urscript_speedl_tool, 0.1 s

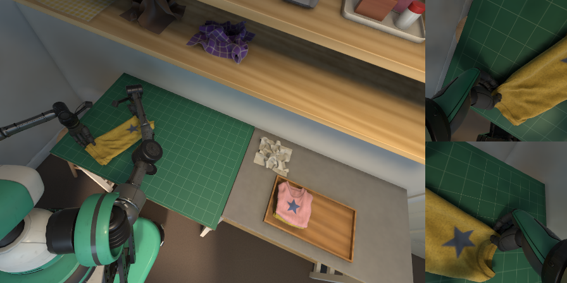R -300 980 674, 24 93 -26, -64 36 68, 4, tips 16 40 123, 21 59 125, 4 59 125, -12 58 122, -27 60 109. L -479 975 491, 49 71 -51, 48 -71 -52, 4, tips 16 -41 123, 21 -60 125, 4 -60 125, -12 -59 122, -28 -61 109. Base. Camera 1007, 10 87 48, 99 -12 0

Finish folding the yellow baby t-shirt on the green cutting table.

speedl(in_tool([0.002, 0.014, -0.012, -0.21, -0.01, 0.00]), a=5) # right
rq_move(199) # right
set_thumb([-0.001, -0.032, 0.002]) # right
set_index([-0.003, 0.022, 0.000]) # right
set_middle([0.001, 0.024, 0.000]) # right
set_ring([0.000, 0.021, 0.000]) # right
set_little([0.000, 0.023, 0.000]) # right
speedl(in_tool([0.002, 0.001, -0.017, 0.00, 0.00, 0.00]), a=5) # left
rq_move(195) # left
set_thumb([-0.003, 0.026, -0.004]) # left
set_index([-0.001, -0.017, 0.000]) # left
set_middle([0.000, -0.019, -0.002]) # left
set_ring([0.000, -0.017, 0.000]) # left
set_little([0.000, -0.017, 0.000]) # left
set_base([0.000, 0.000, 0.00])
